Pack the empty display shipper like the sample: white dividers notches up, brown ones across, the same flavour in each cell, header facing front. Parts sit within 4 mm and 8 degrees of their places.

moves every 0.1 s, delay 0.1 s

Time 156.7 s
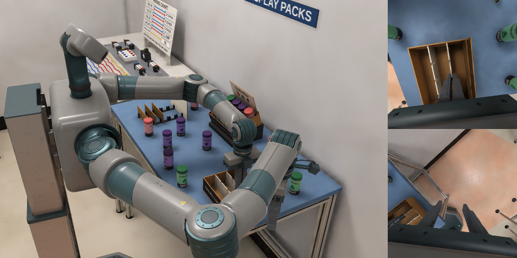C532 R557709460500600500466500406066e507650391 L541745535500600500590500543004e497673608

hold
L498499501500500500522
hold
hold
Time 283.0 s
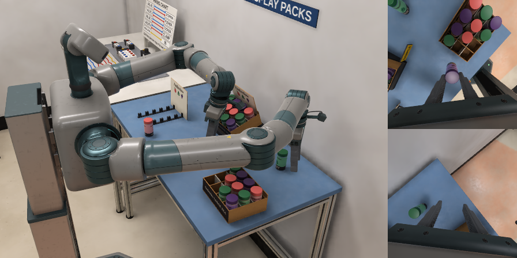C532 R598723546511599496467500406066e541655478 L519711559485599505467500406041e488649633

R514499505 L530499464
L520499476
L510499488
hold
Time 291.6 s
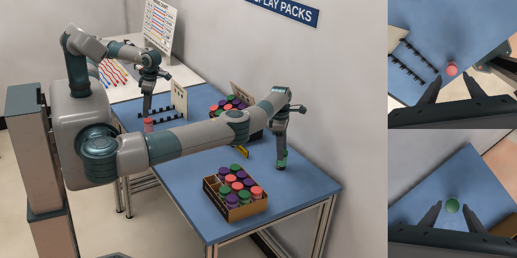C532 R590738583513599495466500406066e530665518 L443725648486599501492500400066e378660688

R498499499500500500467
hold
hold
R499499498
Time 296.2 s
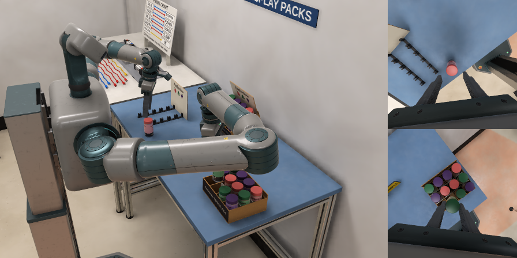C532 R520714533513599495467500406041e539646456 L443727648486599501492500400066e377661688

R501532499 L499530499
R500534499 L499528499
R499534499 L499520499
R499534499 L499510498500500500500
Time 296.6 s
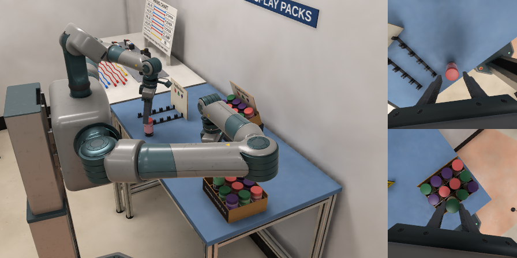C532 R521726533513599495467499406041e540654457 L442736648486599501492500400066e378663688

R499533499e501521502 L499504498
R499526498e501516500
R499517499e500511499
R499507499e500506501
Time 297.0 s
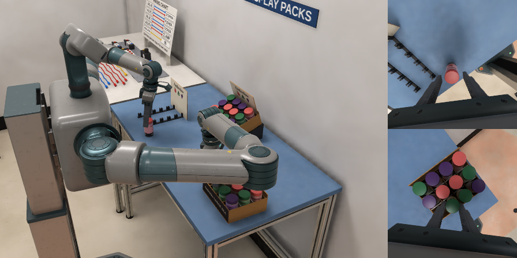C532 R521736533513599495467499406041e541660457 L442738648486599501493500400066e378663688

Re500503501
hold
R500500499501500500514 L500499499500500500467
R500500498501500500508 L499499499
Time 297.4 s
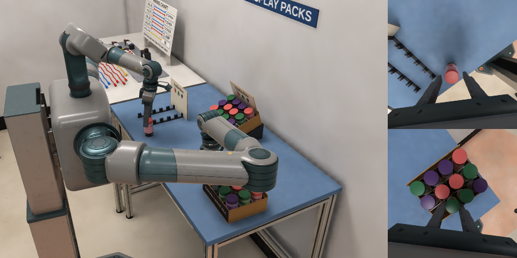C532 R521737533513599495467500406055e541661457 L442738648486599501492500400064e378663688

hold
R499499499
hold
hold
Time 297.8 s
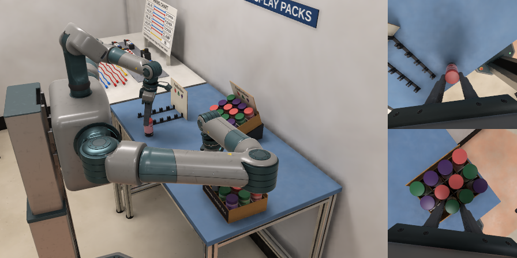C532 R521737533513599496467500406049e541661457 L442738648486599501492500400041e378663688

hold
hold
R499491498 L500489499
R499482498 L500477499
R500470499 L500459499
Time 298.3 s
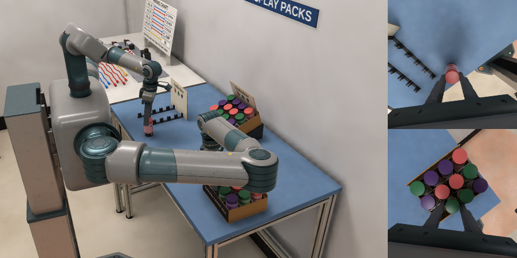C532 R521736533513599496467500406049e541660457 L442736648486599501492500400041e377662688

R500464498 L500446497
R504461491 L505440490500501500500
R509463482500500501517 L513445480
R518473467500500502500e491484459 L523461465500503501500e556482504
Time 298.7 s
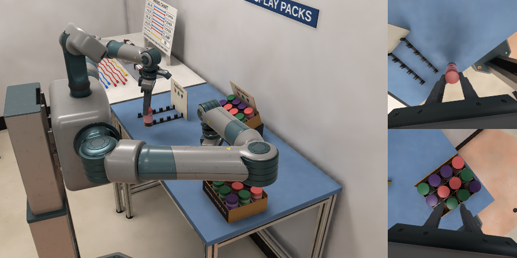C532 R521724532513599496467500406049e540652453 L443718646487599501492500400041e381658688

R526485454501500503500e486492444 L532479453500503501500
R531493446501500503500 L537492446500504501500
R532496443501500503500 L538497444500504500500
R531495443501500503500 L538499444500504500500e582487487
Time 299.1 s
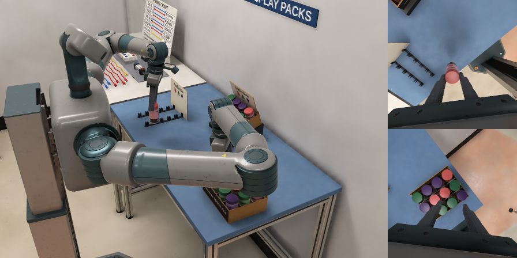C532 R532718514509600497467500406066e534651432 L456711628485599502487500401041e408653688

R530495444501500503500 L537500444499504499500
R531495444501500503500 L537500444499504499500
R531496444501500503500 L537500444499504499500
R532496444501500503500 L538499444500504500500e574493466
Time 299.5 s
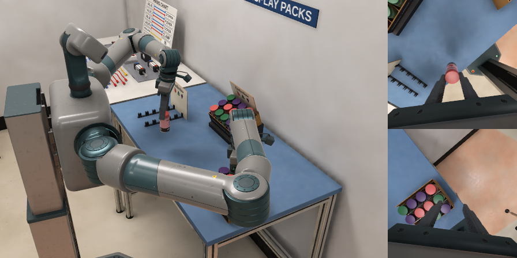C532 R543717495505600499467501406066e524653412 L470711609486599503483500402041e436650680

R531496444 L538499445500504500500e570493461
R529496447500500502500 L538499445500504499500e565494458
R526495451500501502500 L537500445499504499500e559498457
R520496463500501502500 L537500445499504499500e555497454
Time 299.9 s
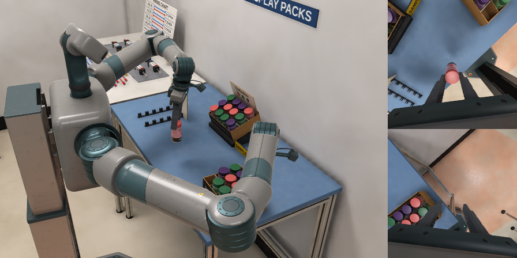C532 R554715476501600500467501406066e516654399 L483711589486599504478500403041e460647665

R514497475 L537500446499504499500
R507498488 L538499447500504499500
L538499447499504499500
L537499447499504499500
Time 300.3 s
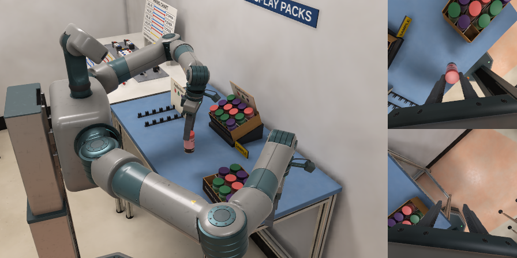C532 R558715469500600501466500406066e513655397 L495711572486599504474500404041e478646647

L537500447499504499500e536500445
L535500449500504499500e532499445
L533499453500504499500e527499448
L525499464e519500460
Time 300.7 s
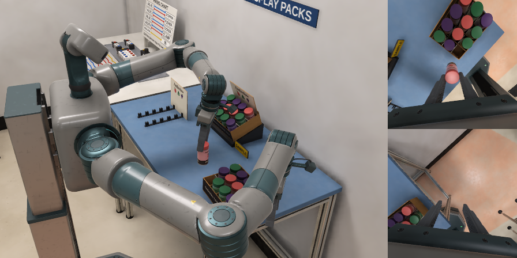C532 R558715469500600500466500406066e513655397 L509711553485599505469500405041e490646627

L517499476
L509499489
L503499496
L500499500
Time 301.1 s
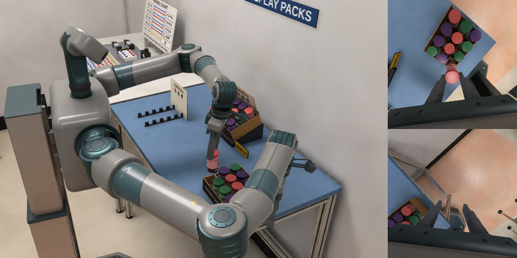C532 R558715469500600500466500406066e513655397 L515711545486599505467500405041e493646621

hold
hold
hold
hold
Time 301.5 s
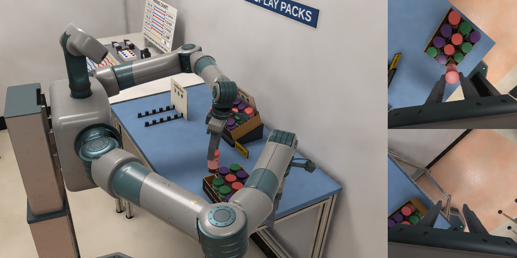C532 R558715469500600500466500406066e513655397 L515711545486599505467500405041e493646621

hold
hold
L498499502
R498498502 L498499503
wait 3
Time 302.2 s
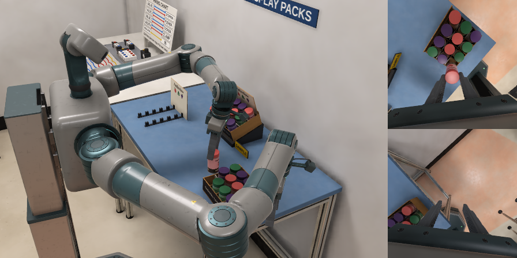C532 R558715469500600500466500406066e513655397 L515711545486599505467500405041e493646621

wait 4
L498508500500501500500
L497518500
L497528500
L498532500499501499500
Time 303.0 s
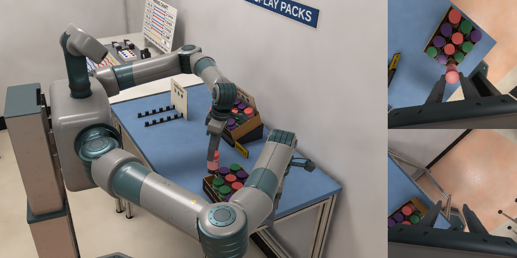C532 R558715469500600500466500406066e513655397 L514717545486599505467500406041e493650621

L498534500
L498534501
L499534501
L499533501
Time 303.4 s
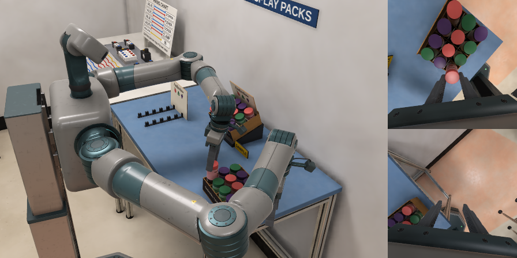C532 R558715469500600500466500406066e513655397 L514727545487599504466500406041e493658622

L499526500
L499517500
hold
L498502501500500500515
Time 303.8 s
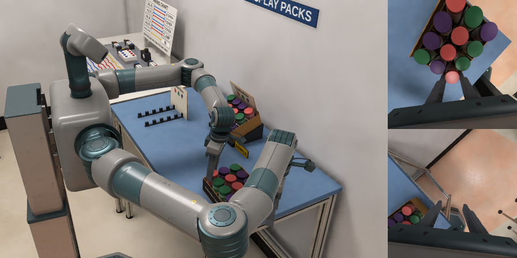C532 R558715469500600500466500406066e513655397 L514736545487599504466500406041e494663622

L498499501500500500508
hold
L499499500
hold
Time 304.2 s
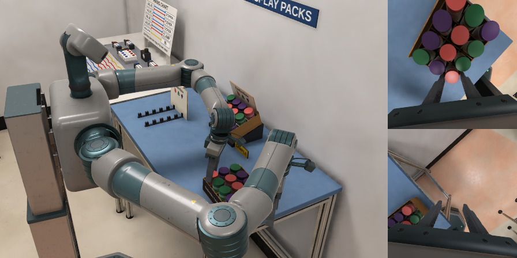C532 R558715469500600500466500406066e513655397 L514737545487599504466500406049e494663622

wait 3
L499490501
L499480501
L499468501
L498462502500499500500
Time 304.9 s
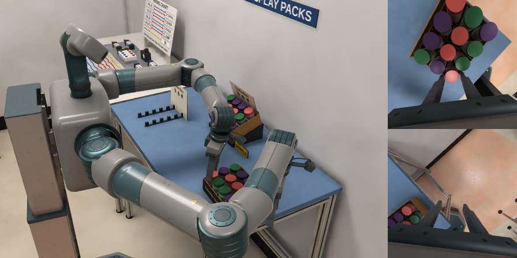C532 R558715469500600500466500406066e513655397 L514733545487599504466500406049e494659622

L496460512501495499500e495472508
L493462524501490499481
L490471538502484499500
L487480547502480498500
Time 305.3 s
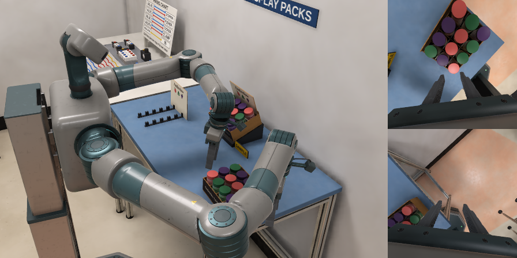C532 R558715469500600500466500406066e513655397 L513718552488599504476501403030e490650628

L486487553502477498500
L486489555502477498500
L486489555502477499500
L486490554503477499500e467491541
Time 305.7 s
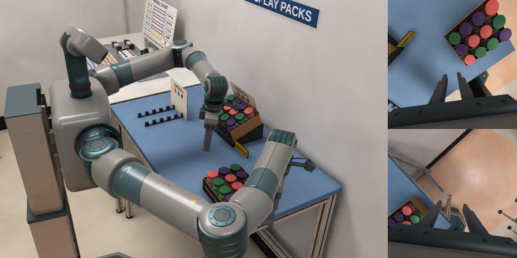C532 R558715469500600500466500406066e513655397 L509715568489599503500503400030e479647645

L486489554503477498500e464489540
L486489554502476498500
L485489554502476498500
L485490555502476498500
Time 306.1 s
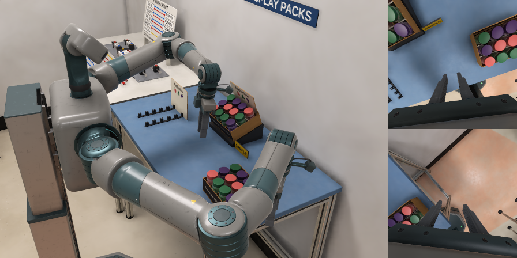C532 R558715469500600500466500406066e513655397 L505711587491600503529505404030e465644660

L486489555502477498500
L486489555502477499500e457498531
L486489554502477499500e457498528
L486490554502477499500e456497526
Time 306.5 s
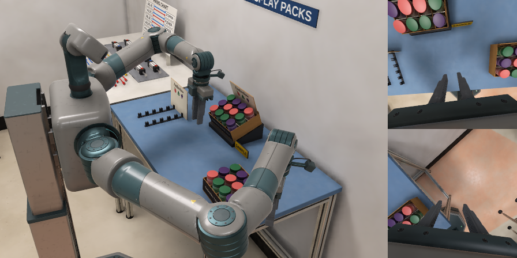C532 R558715469500600500466500406066e513655397 L500707609492600502558506419030e449643672

L486492554502477498500e455499524
L486493555502477498500
L486495555501477498500
L486496554501476498500
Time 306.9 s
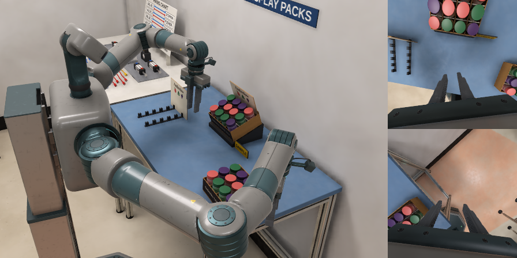C532 R558715469500600500466500406066e513655397 L495705628494600502578506438030e433644680

L486498554501476498500
L486499554502477499500
L486499554502477499500e465505510
L486499554501477499500e467504508
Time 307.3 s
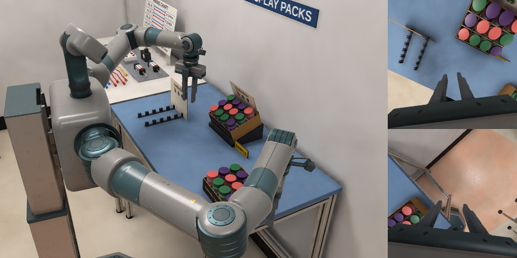C532 R558715469500600500466500406066e513655397 L491704647495600501593505463030e418646685

L486499554501476498500e467504507
L486499554501476498500
L486499554501476498500
L486499553501477498500
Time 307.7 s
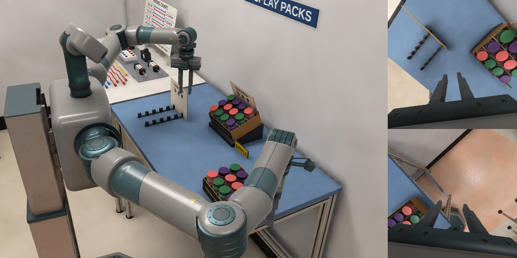C532 R558715470500600500466500406066e513655397 L487704664497600500599503488030e406648688

L486499553501477499500
L487499554501477499500
L487499554501477499500
L487500553501477498500
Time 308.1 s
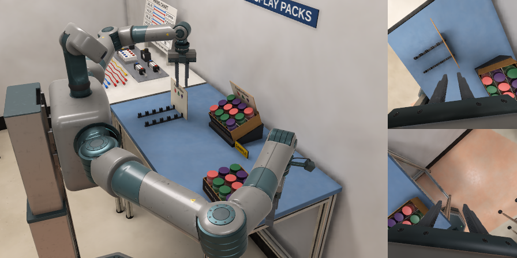C532 R558715470500600500466500406066e513655397 L482704685498600500598502520030e399651689

L486502551501477498500
L487505546501479499500e491501500
L491511532501486499500
L496514518501492500500
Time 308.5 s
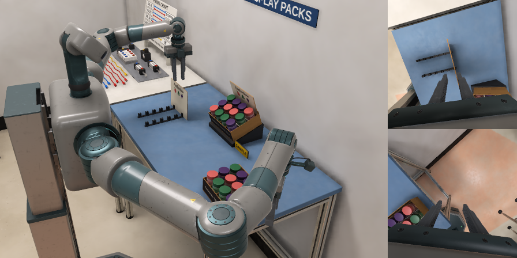C532 R558715470500600500466500406066e513655397 L478706702500600499590500544030e394652689

L498511506
hold
hold
hold
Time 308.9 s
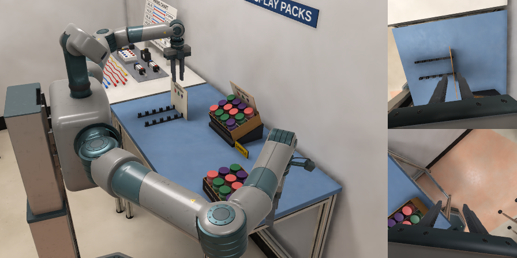C532 R558715470500600500466500406066e513655397 L477710704500600500588500547030e394653689

hold
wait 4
L500499498
L500499497
hold
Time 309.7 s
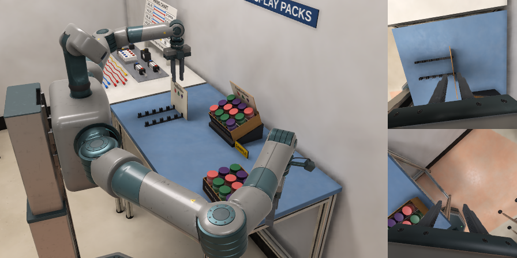C532 R558715470500600500466500406066e513655397 L477709703500600500589500547030e394653689

hold
hold
L499507499
L500515499500500499500
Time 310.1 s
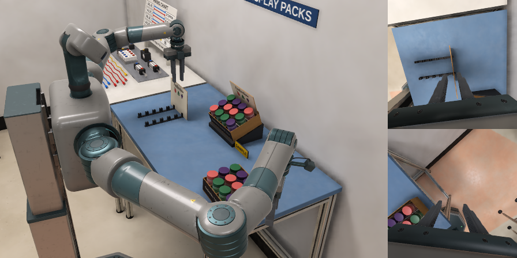C532 R558715470500600500466500406066e513655397 L478711703500600500589500546030e394653689

L500526499
L500530499
L499528499
L499521499
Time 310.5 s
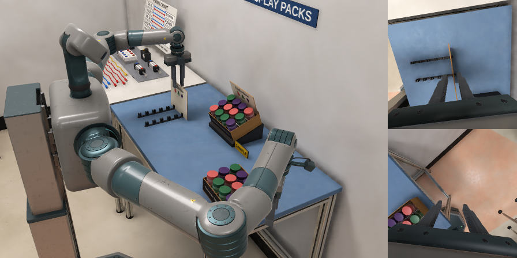C532 R558715470500600500466500406066e513655397 L478721703500600500589500546030e393656689

L499511499
L499504499
hold
L499499499500500500470
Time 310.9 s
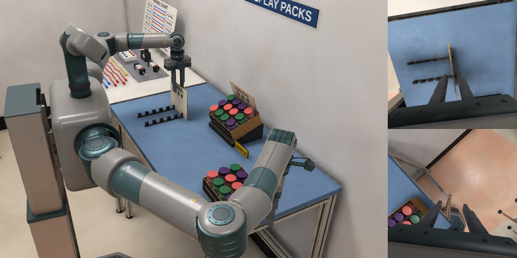C532 R558715470500600500466500406066e513655397 L478723703500600500589500546030e393657689

hold
hold
hold
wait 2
L499490499
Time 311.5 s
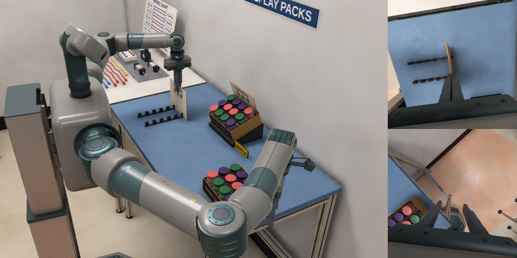C532 R558715470500600500466500406066e513655397 L478723703500600500589500546002e393657689

L499479499
L499463499
L500451499
L502442495e512482499
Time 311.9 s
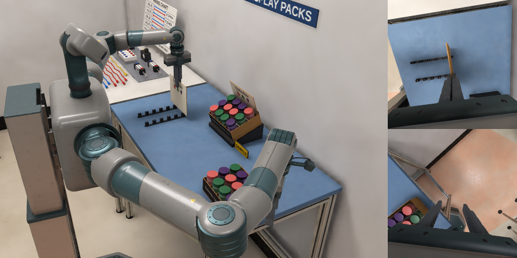C532 R558715470500600500466500406066e513655397 L478710703501600500588499547002e393654689

L505440487e515478498
L513451471
L520468456
L526484444500501501500
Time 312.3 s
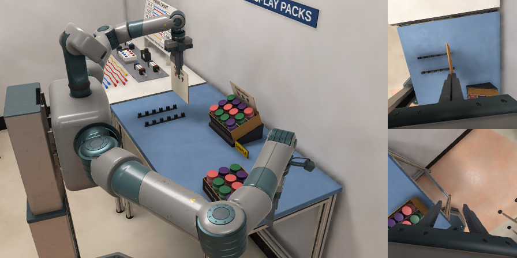C532 R558715470500600500466500406066e513655397 L482695695501600500589499547002e399648688

L529493440
L530498439
L529499439500500500500e537489493
L528499439e540488491
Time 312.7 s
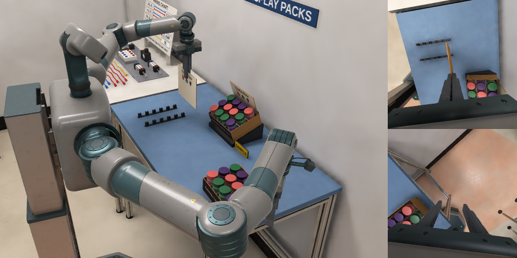C532 R558715470500600500466500406066e513655397 L492694674499600501589500546002e410645687

L528499438e542488489
L529499438500501500500e544489487
L529499438
L529499439
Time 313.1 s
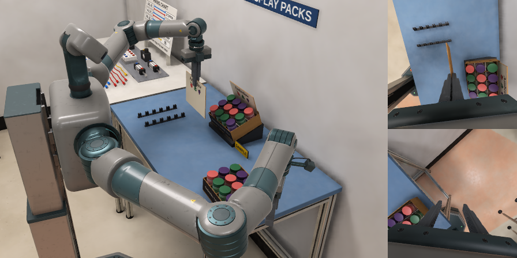C532 R558715470500600500466500406066e513655397 L504694649499600502589500545002e425640682

L529499439
L529499439
L529499439e550490473
L529499439500501500500e549488470
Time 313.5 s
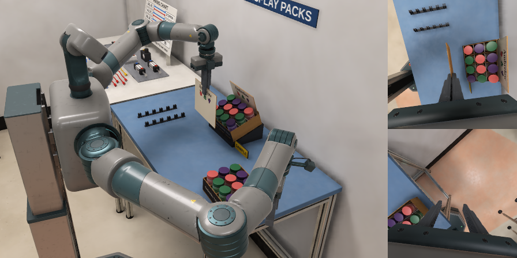C532 R558715469500600500466500406066e513655397 L513694631499600502589500545002e443637674

L528499439
L528499440
L528500440
L529499440
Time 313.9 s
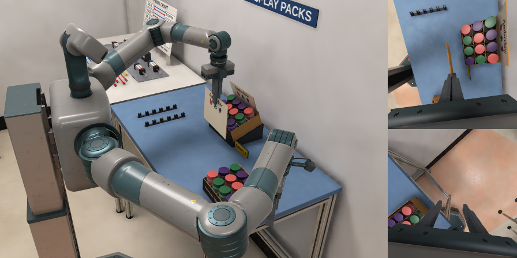C532 R558715469500600500466500406066e513655397 L525694606498600502590501545002e460634662

L529499440500501499500
L529499440
L528499440e541495449
L528499440
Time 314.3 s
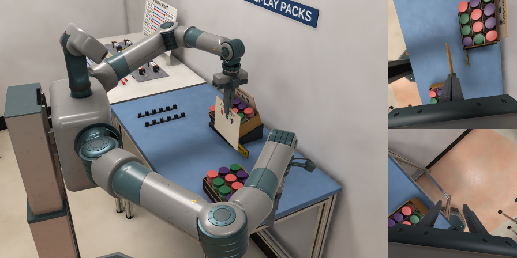C532 R558715469500600500466500406066e513655397 L535694588498600503590501544002e475632646

L528499440500500499500
L529499440
L529499440501501499500
L528499440
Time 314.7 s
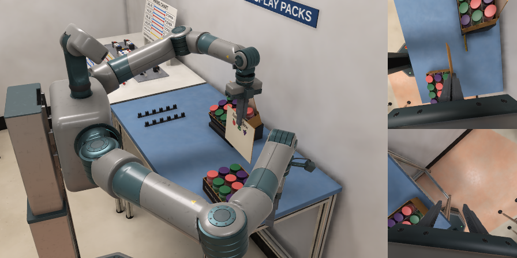C532 R558715469500600500466500406066e513655397 L545694566498600503590501544002e487631625

L528500440
L526505444
L523510452500500499500
L515515468
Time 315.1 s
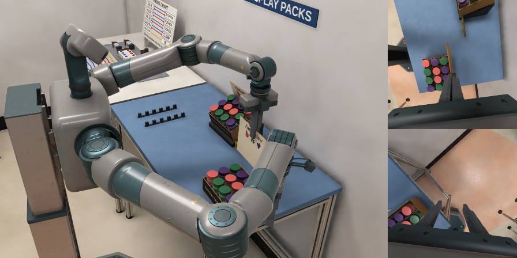C532 R558715469500600500466500406066e513655397 L555696546498600504590500543002e495634603

L507516484
L502512496
hold
hold
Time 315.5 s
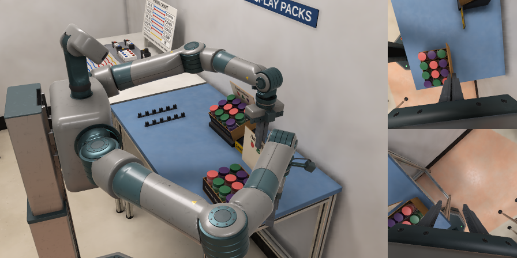C532 R558715470500600500466500406066e514655397 L557700542498600504590500543002e497636599

hold
R499499500
hold
hold
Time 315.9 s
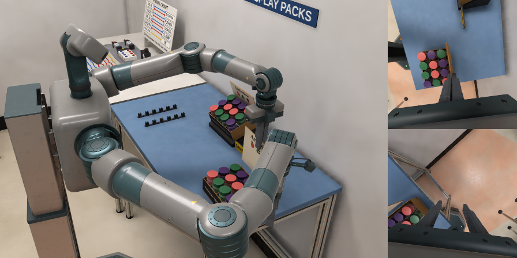C532 R558715469500600500466500406066e513655397 L557700541498600504590500543002e497636599

hold
hold
L498499502
L497499503
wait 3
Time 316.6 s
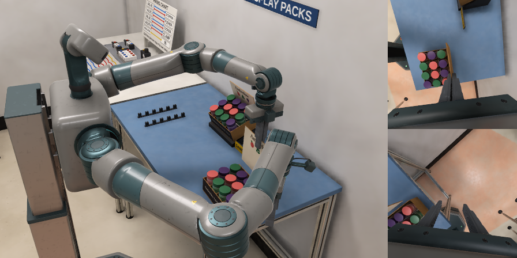C532 R558715469500600500466500406066e513655397 L557700542498600504590500543002e497636600

hold
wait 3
L495500497
L492501495500501501500
L489504493
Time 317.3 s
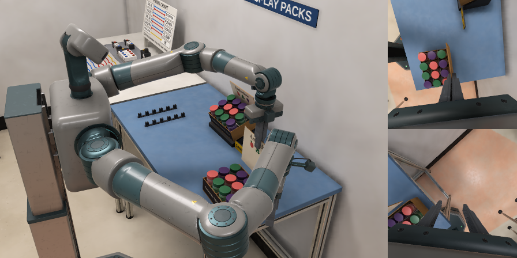C532 R558715469500600500466500406066e513655397 L556701541498600504590500543002e497636599

L488506494
L491509497
L495511500
L499511501
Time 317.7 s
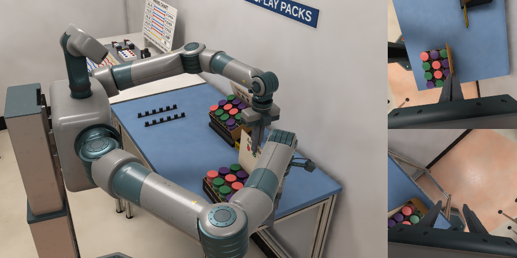C532 R558715469500600500466500406066e513655397 L553704540498600504591500542002e497638600

L501511502
L501509501
L500508501499500499500
L499506501
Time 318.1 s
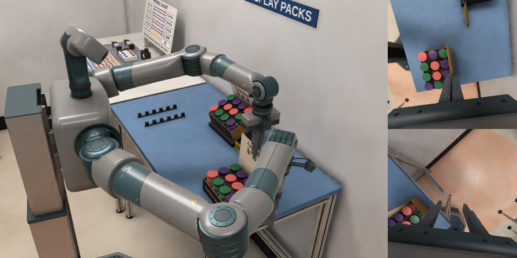C532 R558715469500600500466500406066e513655397 L554708540498600504591501542002e497640600

L498505502498500498500
L497505503497500498500
L497506503497500498500
L497510503
